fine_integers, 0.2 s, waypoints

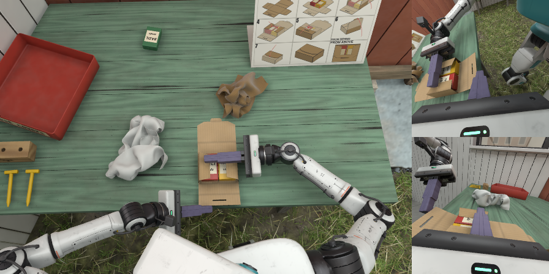R 445 -63 49, 24 96 -14, 97 -24 1, 0. L 293 -17 31, -4 -78 -62, -94 24 -24, 0. Base. Camera 121 32 1144, 34 -9 -94, -27 -96 0
44501,-6278,4888,-15017,-11801,-13125,0,29323,-1692,3134,13847,-19993,9308,0,0,0,0

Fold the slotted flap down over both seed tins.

44435,-6250,4077,-15192,-11898,-12958,0,30116,-1818,4605,13372,-20763,10767,0,-7,1,-1
